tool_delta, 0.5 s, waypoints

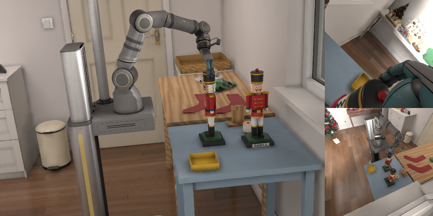R 181 479 1872, 0 100 0, 4 0 -100, 50, tips 13 7 105, 18 69 105, 3 70 105. Base. Camera 822, -2 32 95, 100 8 0

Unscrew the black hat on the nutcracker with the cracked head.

R498498500501499371485t501522497i499485498m501492498 B500500500
